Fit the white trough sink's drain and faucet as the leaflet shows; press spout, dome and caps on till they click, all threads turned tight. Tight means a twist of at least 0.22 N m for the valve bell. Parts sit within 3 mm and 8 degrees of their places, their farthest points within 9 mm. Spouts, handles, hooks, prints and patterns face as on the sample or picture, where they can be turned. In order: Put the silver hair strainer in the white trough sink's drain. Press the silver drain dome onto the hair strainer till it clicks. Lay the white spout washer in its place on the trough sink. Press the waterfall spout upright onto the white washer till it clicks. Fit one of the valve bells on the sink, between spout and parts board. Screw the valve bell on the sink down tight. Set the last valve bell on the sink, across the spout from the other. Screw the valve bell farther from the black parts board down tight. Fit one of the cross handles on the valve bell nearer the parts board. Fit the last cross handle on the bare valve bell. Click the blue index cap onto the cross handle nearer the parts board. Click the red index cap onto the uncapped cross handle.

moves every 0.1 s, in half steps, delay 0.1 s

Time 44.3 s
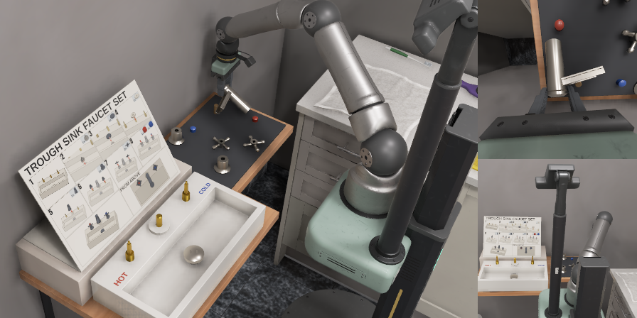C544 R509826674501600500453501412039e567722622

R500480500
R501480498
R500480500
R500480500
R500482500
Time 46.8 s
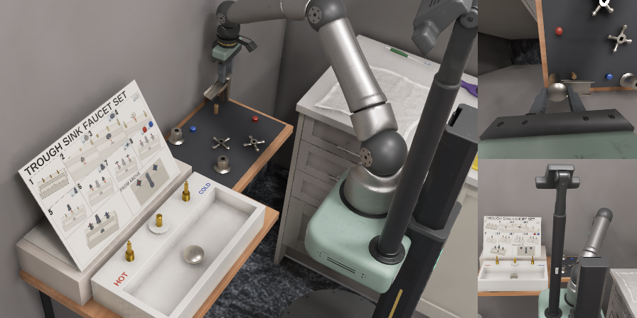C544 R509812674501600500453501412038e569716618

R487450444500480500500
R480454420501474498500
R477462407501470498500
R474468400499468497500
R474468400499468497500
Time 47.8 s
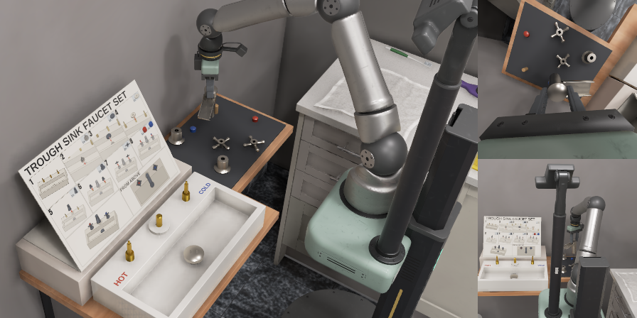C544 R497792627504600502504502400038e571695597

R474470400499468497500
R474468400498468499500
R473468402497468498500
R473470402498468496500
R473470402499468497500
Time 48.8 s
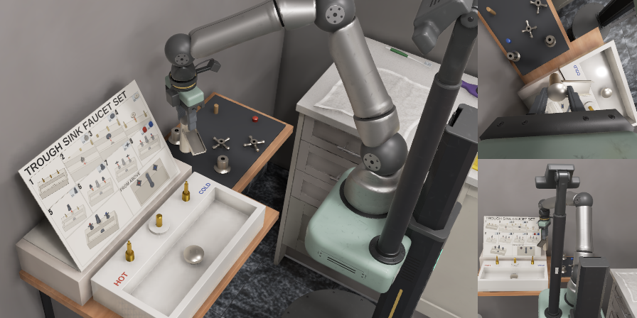C544 R483777572508600504561498421038e565689578

R473488399497468498500
R473492399498466496500
R472492396498466496500
R474492397497468498500
R476492398497468498500
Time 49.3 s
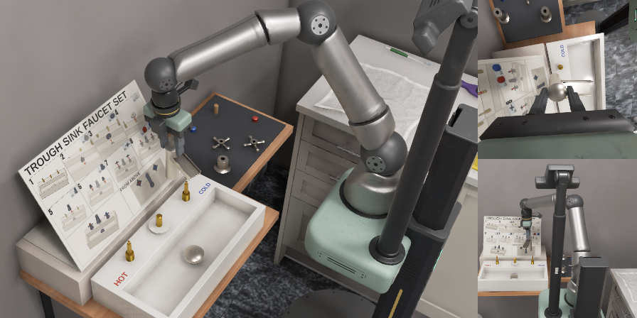C544 R476774543510599504582494444038e554694572

R477500404498470499500
R478512416499474497500
R486528448498482499500
R494542477498492499500
R499534497
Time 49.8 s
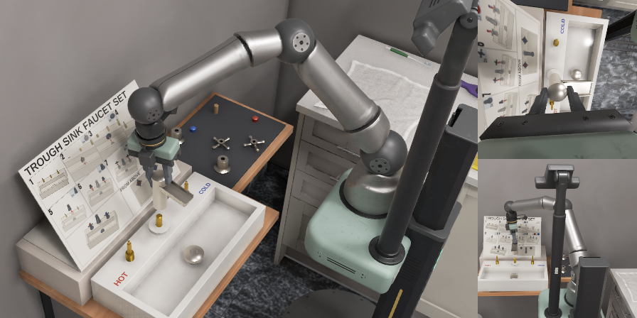C544 R471778523510599505593492464038e543702563

R500522500
R500508500
hold
R500498500
hold
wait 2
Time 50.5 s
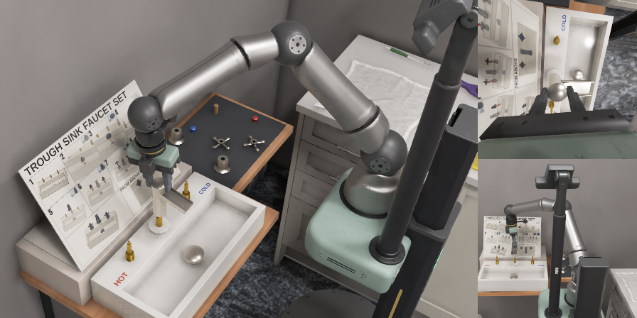C544 R471783522511599505593492464038e541703563

hold
R497506501498500499500
R497512501497498501500
R497514501e493508510
R500512500
R501512503
R502510501
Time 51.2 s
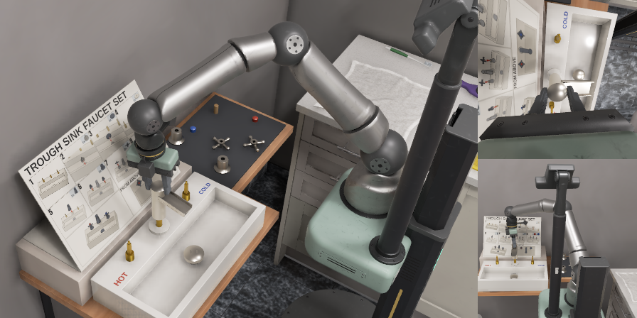C544 R470786522510599504593492465038e539705565

hold
hold
hold
R500502500
R500508500
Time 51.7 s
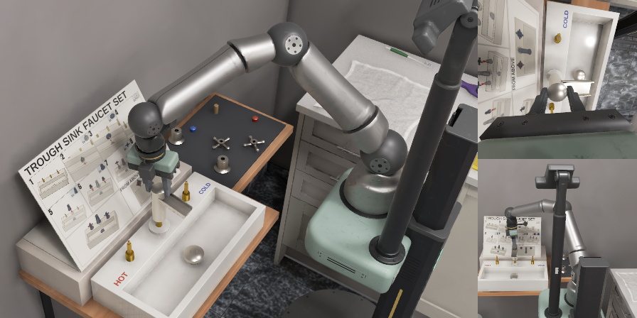C544 R470788523510599504593492465038e539705565

R500514500
R500514500
R500514500
R500514500
R500516500
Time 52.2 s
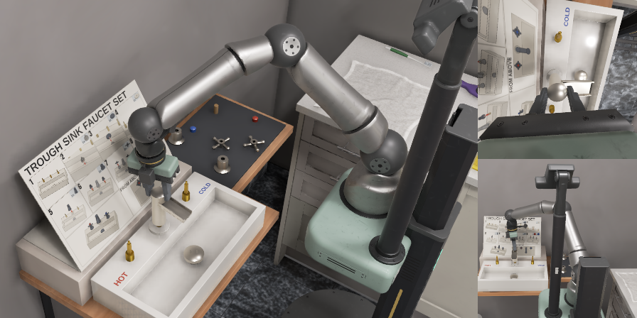C544 R470792523510599504593492465038e538706565

R500514500
R500514500
R500514500
R500516500
R500520500
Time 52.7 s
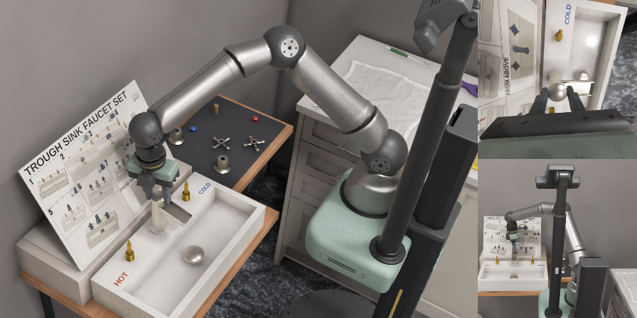C544 R470795523510599504593492465038e537708565

R500522500
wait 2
R502526501
R502530501
R502532501
R502536501
R502540501
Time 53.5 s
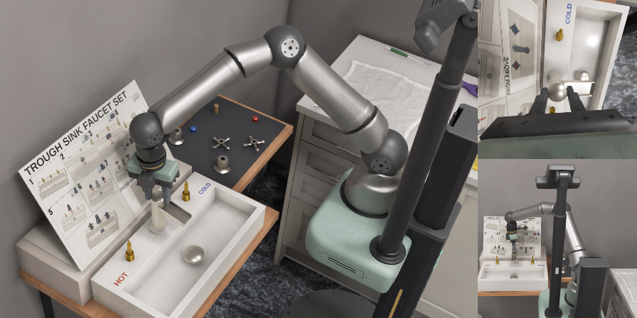C544 R470795522509600504593493465038e537708565

R503542502
hold
R502536501
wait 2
R502516501
R502502501
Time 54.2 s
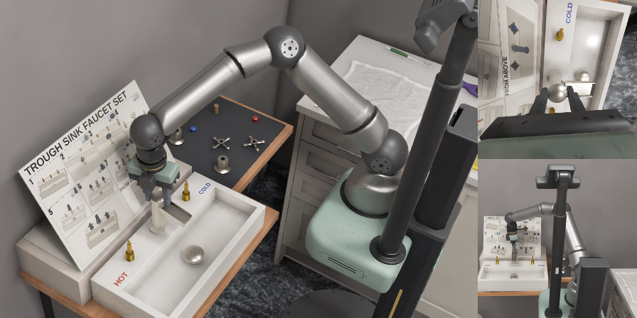C544 R470796523509600504594493466038e537708565

R502498501
R502500501499502497518
hold
hold
hold
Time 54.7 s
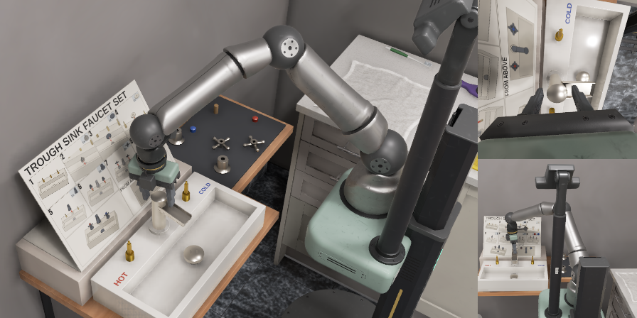C544 R470796523509599504593493465056e537707565

hold
hold
R500486500
R501468503
R506448513
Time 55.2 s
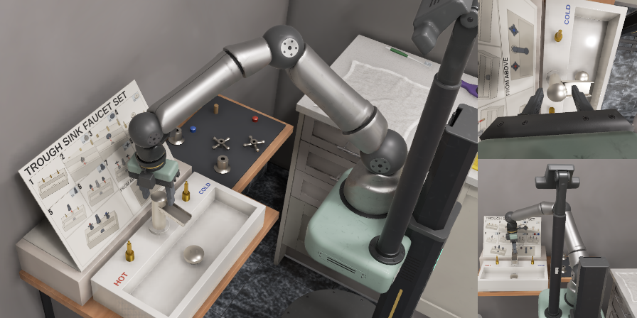C544 R470794523510599504593492465056e537707565

R516442530500500500497
R530472557499500502500
R541510579498500503500e550470552
R547532590
R547536590499500502500
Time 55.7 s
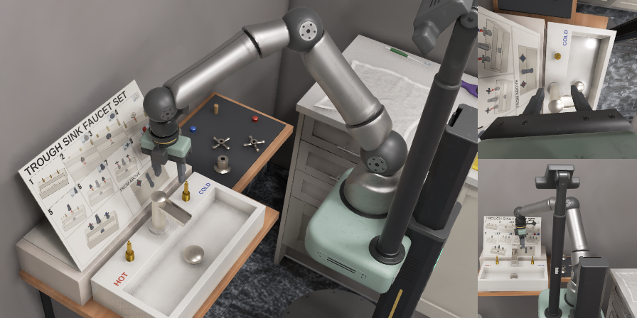C544 R477788537508600503593493465053e547699572

R546536587498500503500
R548538588498500503500
R548538588501500503500
R545538589501500503500
R545536589498500503500
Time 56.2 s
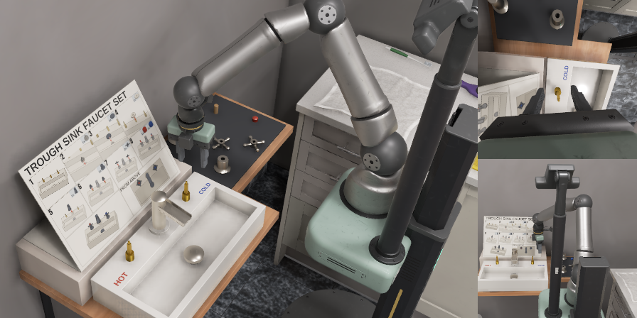C544 R490798561505600502594496465053e561694582

R545536589498500503500
R546538587e536500540
R546538587501500503500
R546538587499500504500
R544542583499500504500
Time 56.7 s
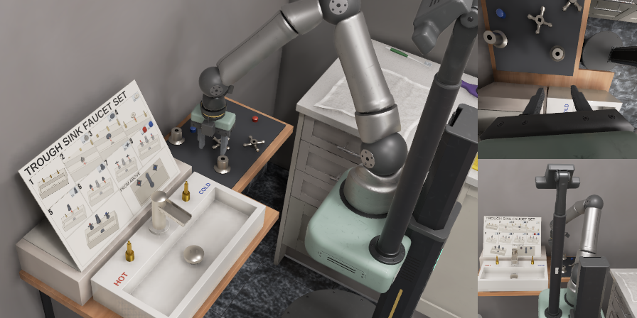C544 R503808586502600501594498465053e571693593

R534550565
R522556543499500502500
R510550521
R505536508
R500518500
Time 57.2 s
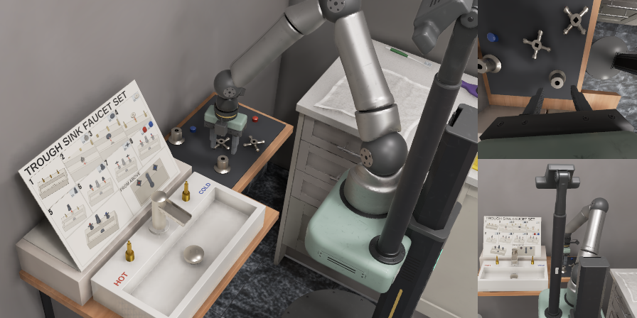C544 R510821599500600499594500465053e573698601

R500506500
hold
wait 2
R500506500
R500512500
R500514500
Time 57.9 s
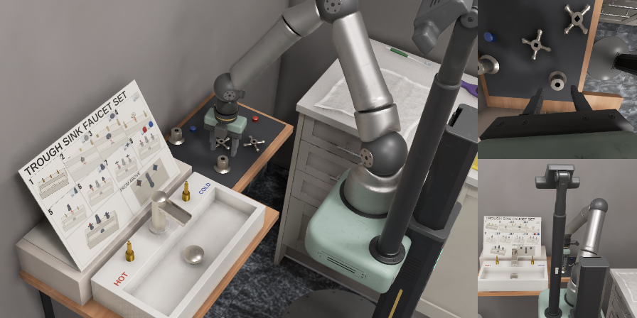C544 R509823599500600500594500465053e571699602

R500516500
R500518500
R500518500
R500518500
R500516500
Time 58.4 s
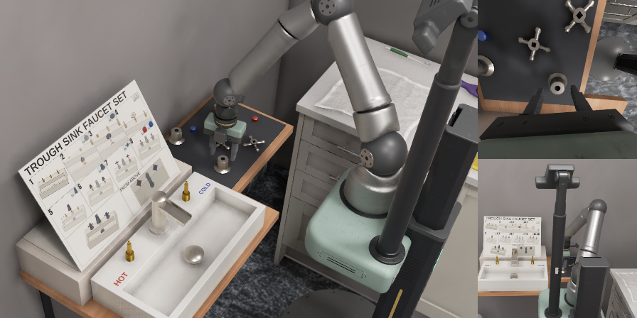C544 R509828599500600500594500465053e569701603

R502516501
R502518501
R500518500
R498516499
R500514500
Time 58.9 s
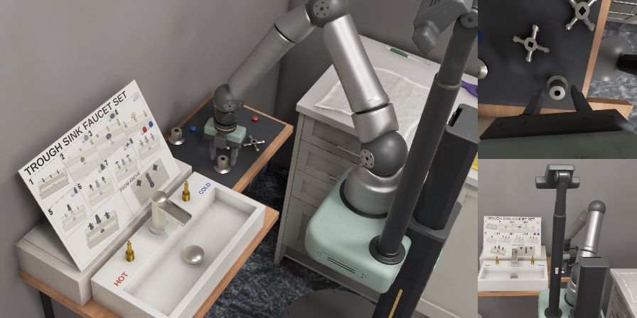C544 R510833599500600500594500465053e566704604

R500514500
R500508500
hold
R500500500500500500460
R500500500500500500460
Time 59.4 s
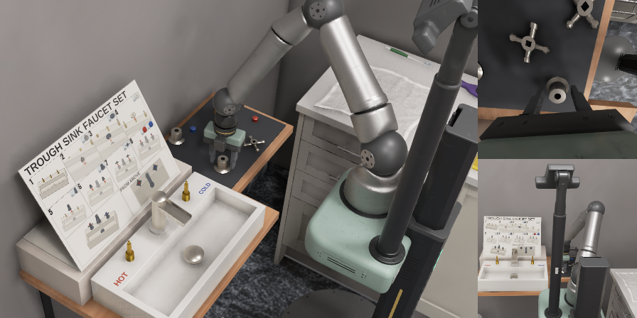C544 R510835599500600500594500465053e565705605

R500500500500500500460
R500500500500500500490
R500500500500500500490
R500500500500500500490
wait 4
R500488500
R498472499
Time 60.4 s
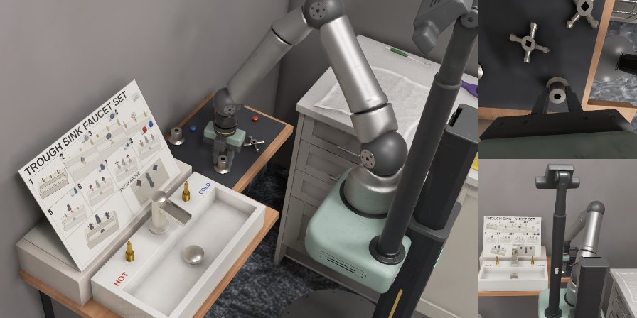C544 R510835599500600500594500465032e564705605

R495450490500498500500
R490434479500496500500
R481430456500494500500e519470474
R470434440500492500500
R465440432501490498500
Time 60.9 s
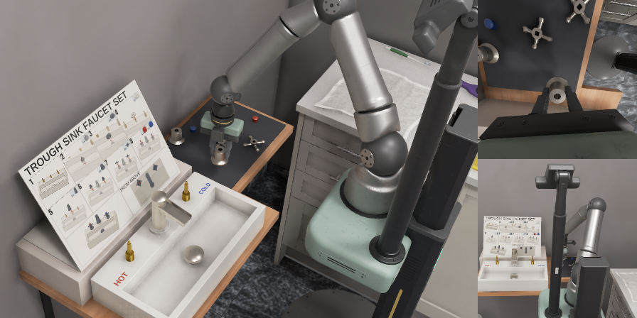C544 R506820592500600500595500469032e570698600

R464444427498488499500
R464444427498488499500
R464444427500490500500
R464444427500490500500
R464444427500490500500
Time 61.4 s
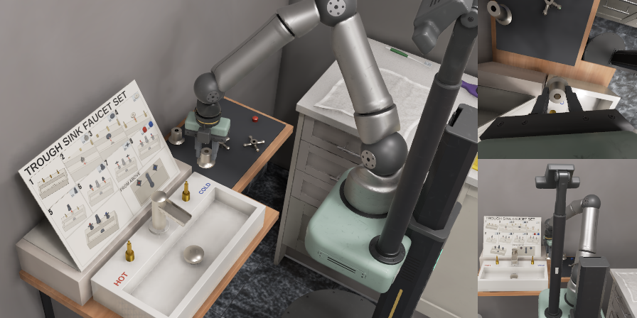C544 R497804572501600500598499479032e568693590

R464444427500488500500
R464448427500488500500
R465460432500490500500
R469476437499492502500
R480506461499494502500e475516498
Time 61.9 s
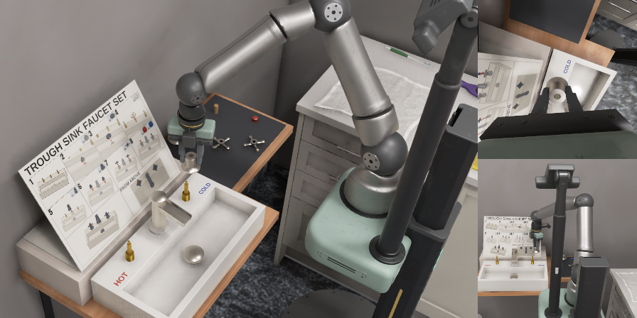C544 R487791552501600500599499489032e563692582

R493530486
R498532499
R500520500
R502510501500500500500
hold
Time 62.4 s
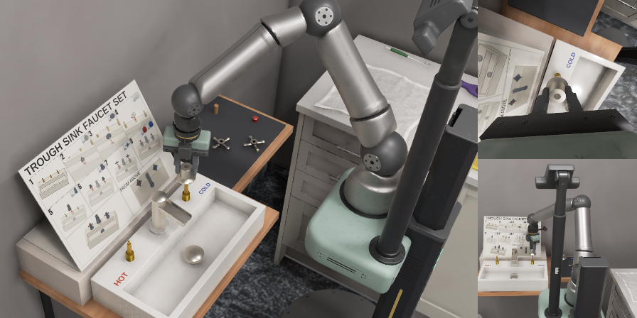C544 R485796549500600500600500491032e558695582

hold
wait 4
R498504499
R498510499
R500516500
R500518500
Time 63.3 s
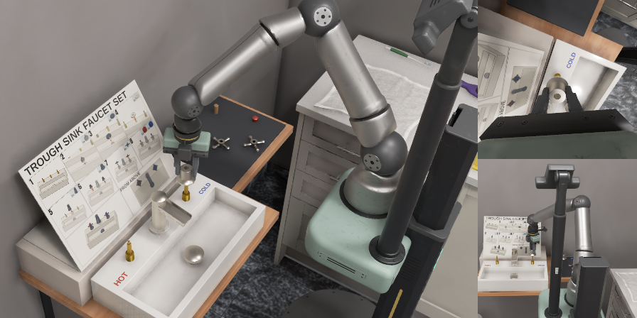C544 R485798549500600500600500491032e557696582

R500516500
R500516500
R502518501
R500518500
R500518500
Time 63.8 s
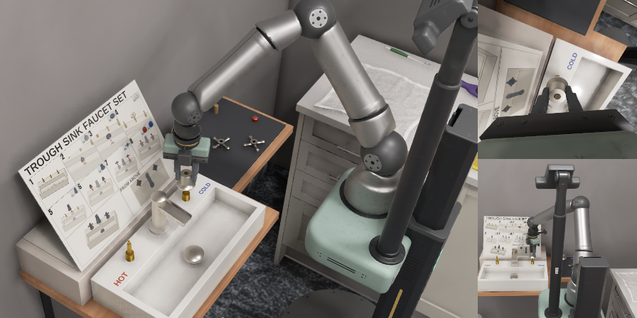C544 R485803549500600500600500491032e555698583

R500518500
R500516500
R500516500
R500518500
R500518500
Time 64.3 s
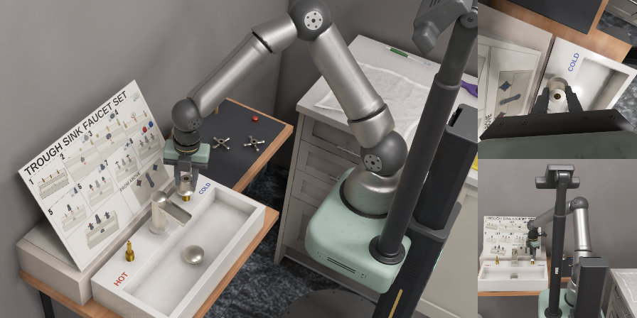C544 R485807549500600500600500491032e553699583

R500518500
R500518500
R500516500
R500516500
R500516500
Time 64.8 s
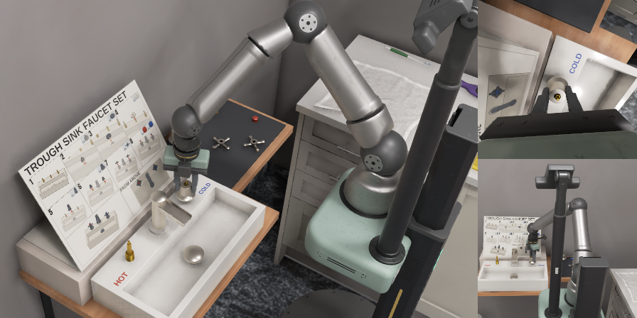C544 R485812549500600500600500490032e550701583

R500514500
hold
R500502500
hold
hold
R500502500499542502500
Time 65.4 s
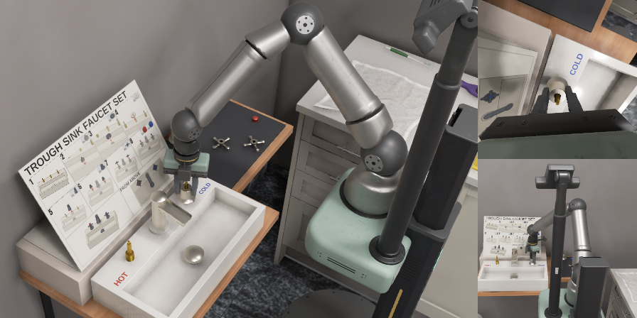C544 R485815549501600500600499491032e549703583

R500502500500584500500
R500502500502600501500
R500502500502602501500
R500502500500600500500e500486467
R500502500500600500500
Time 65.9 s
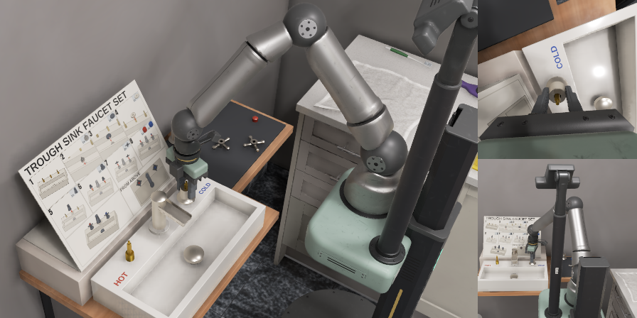C544 R485815549500600499563499423032e550699576

R500502500503600499500
R501502498501600498500
R501502498500600500500
R501502498500600500500
R498502499501600498500e500496471
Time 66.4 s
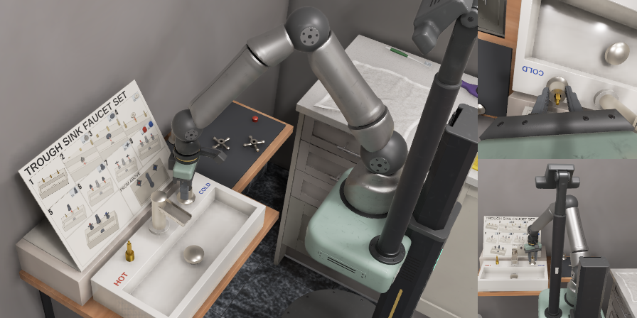C544 R485815549500600499474499404032e550695566

R499502497501600498500
R499502497500600500500
R499502497501600498500
R499502497501600498500
R498502499501600498500
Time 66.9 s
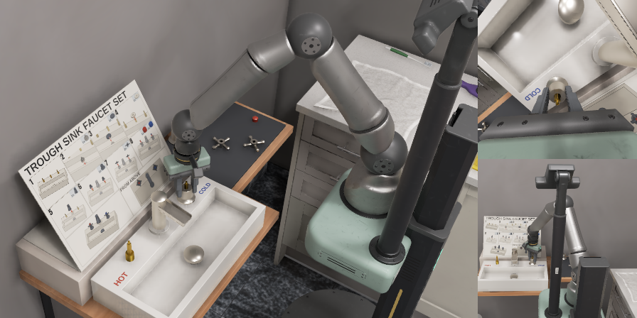C544 R485815549500600500406500466032e550694557

R498502499501600498500
R498502499501600498500
R498502499500600500500
R498502499500600500500
R498502499501600498500e497502475
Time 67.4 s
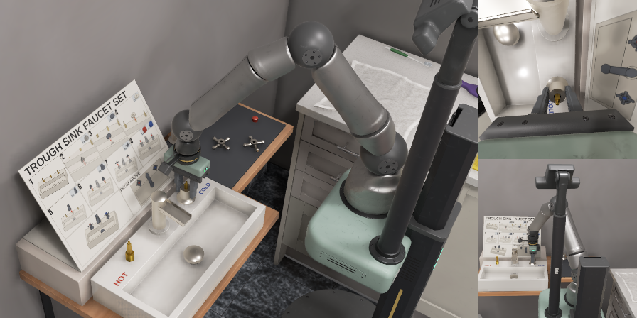C544 R485815549500600500418500557032e550694548

R498502499500600500500
R498502499500600500500
R498502499500592500500e498506456
R498502499500558500500
hold
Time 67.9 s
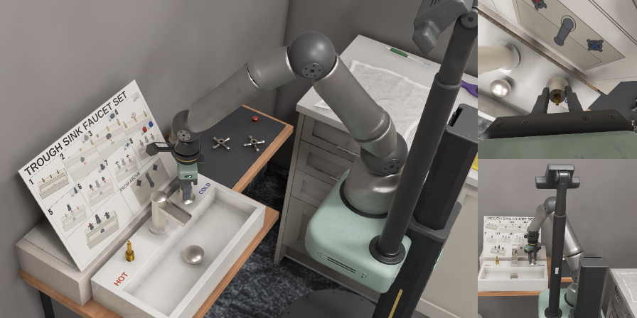C544 R485815549500600500492500600032e550694539

hold
R498502499500500500500
hold
R500500500
hold
hold
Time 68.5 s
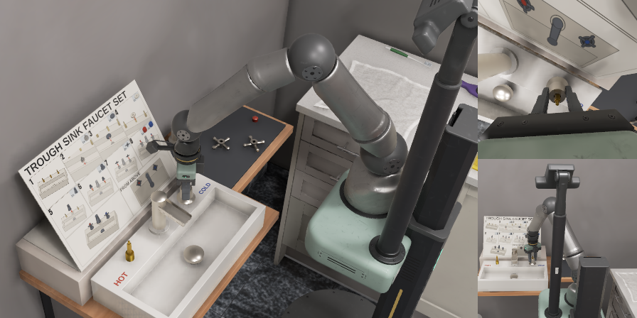C544 R485815549500600500497500600032e550695538

hold
R498500499500488500513e499502494
R498502499500474500500
R500502500500442500500e498500506
R502502501500410500500
R500500500500394500500
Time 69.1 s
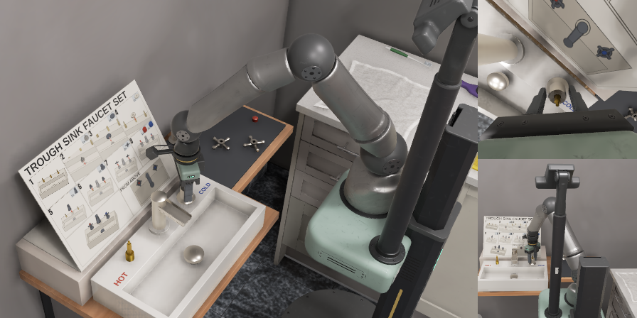C544 R485816549500600500465500593045e550695538

R500500500500392500500
R500500500500394500500
R500500500500394500500
R500500500498392499500
R500500500498392499500
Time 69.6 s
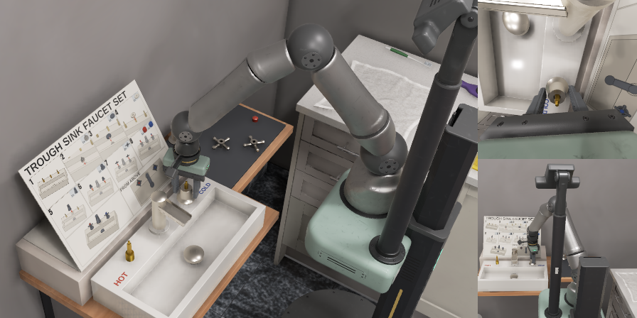C544 R485816549500600500402500519045e550694546

R500500500500394500500
R500500500500394500500
R500500500500392500500
R500500500498392499500
R500500500498392499500e499506542
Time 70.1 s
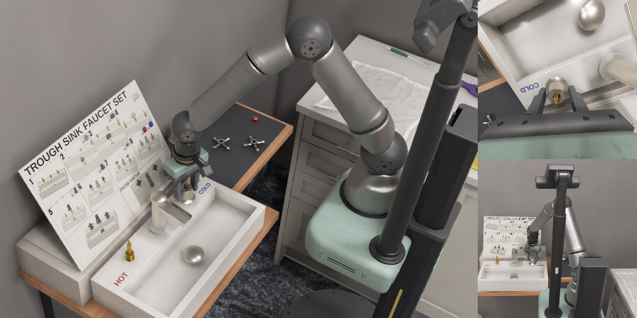C544 R485816548500600500433500426045e550694555

R500500500500394500500
R502500501500394500500
R501500498500392500500
R500502500500392500500
R500502500498394499500
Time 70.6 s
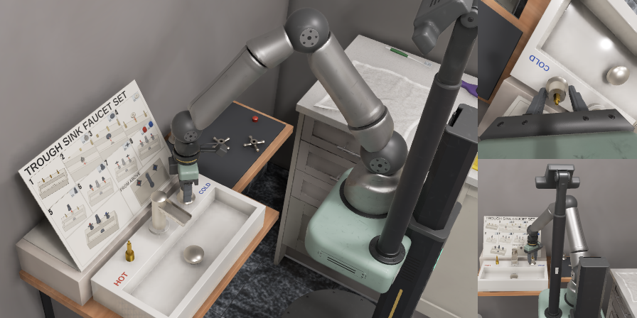C544 R485816548500600500529500404045e550696565

R500500500498394499500
R499500502500392500500
R500500500499392502500e499516545
R500500500500394500500
R501500503500394500500
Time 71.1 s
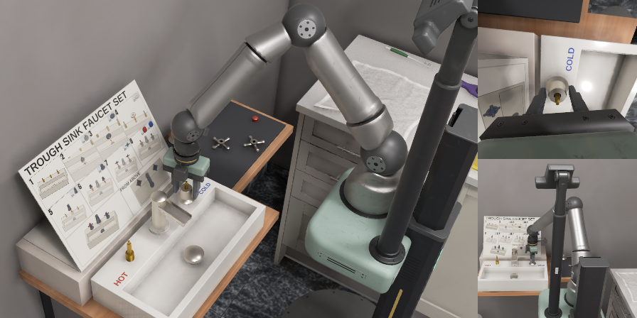C544 R485816549500600500597500474045e549699576

R501500498500392500500
R500500500500394500500
R500500500498394499500
R500500500498392499500
R500500500499392502500
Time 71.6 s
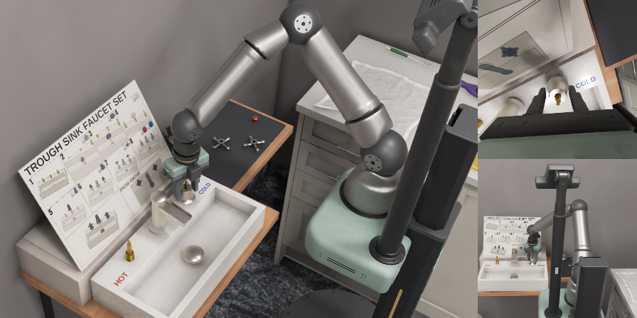C544 R485815549501600500573499569045e549705587

R500502500499394502500e496532543
R500502500500402500500
R500500500500438500500
R500498500500478500500
R500500500
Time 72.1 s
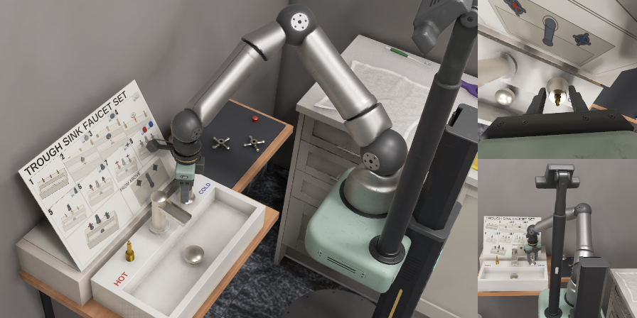C544 R485815549500600500502500600045e548712596

hold
hold
hold
R500500500500546500460
R500500500500592500460
R501500498500608500460
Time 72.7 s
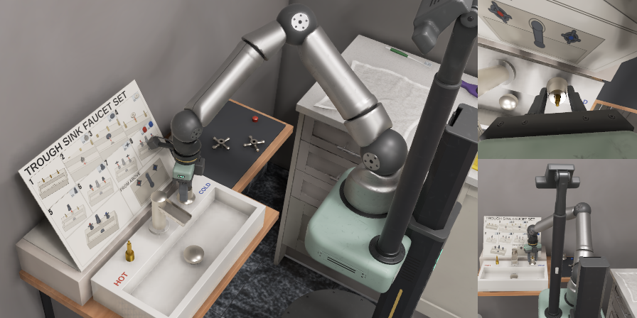C544 R485816549500600500526500597033e548711595

R501500498500608500500
R501500498500608500500
R501500498500610500500e502478463
R501500498501610498500
R499500497501608498500
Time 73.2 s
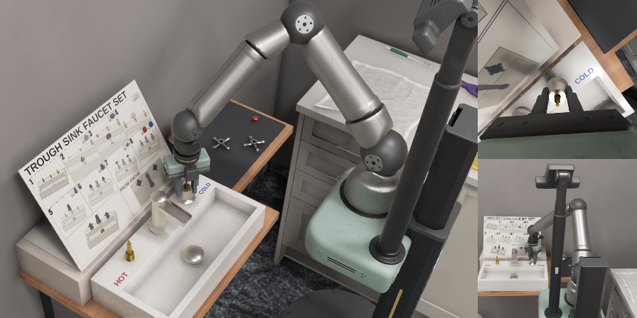C544 R485816549500600500596500527033e549703584

R499500497500608500500
R499500497500608500500
R499500497500610500500
R499500497500610500500
R499500497500608500500
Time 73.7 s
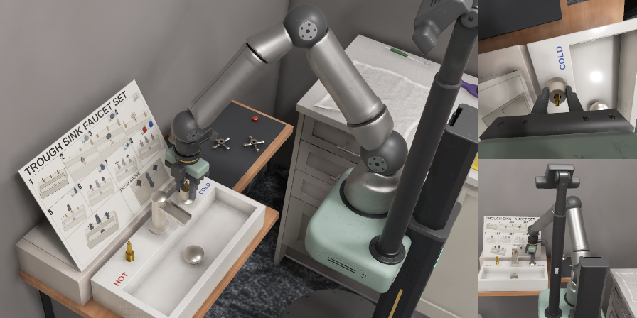C544 R486816549500600500572500431033e550698573

R498500499500608500500
R498500499500608500500
R498500499500610500500
R498500499500610500500
R498500499500610500500e499498473
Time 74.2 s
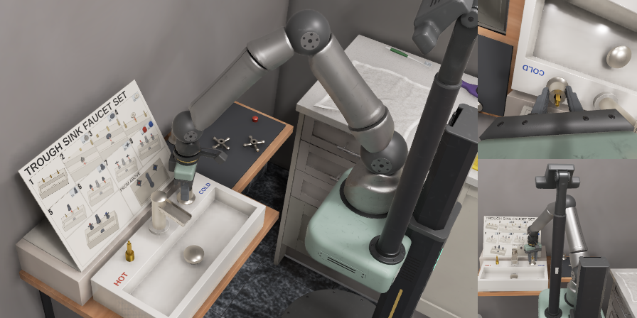C544 R486816549500600500477500403033e550695562

R498500499500608500500
R498500499500608500500
R498500499500608500500
R497500501500608500500
R499500502500610500500
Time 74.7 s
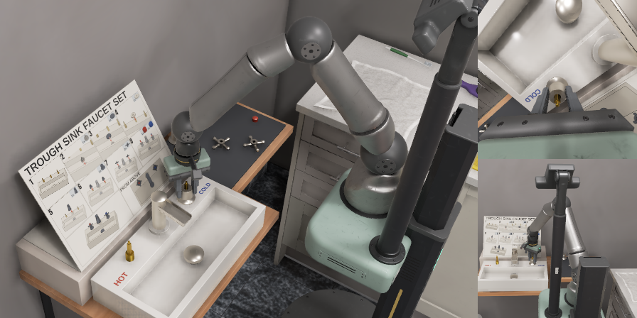C544 R485816548500600500405500470033e550694553

R500500500500610500500
R500500500500608500500
R500500500500608500500
R500500500500608500500
R500500500500608500500
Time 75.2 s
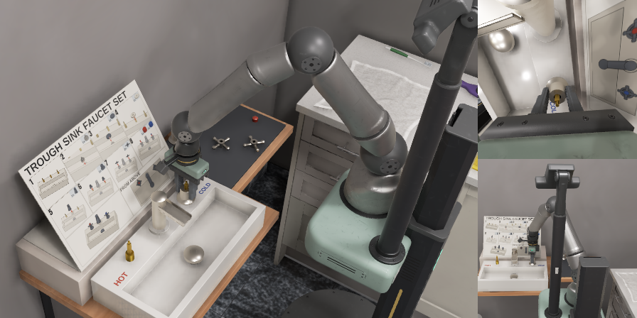C544 R485816549500600500425500567033e550694543

R500500500500608500500
R500500500500602500500
R500500500500564500500
hold
hold
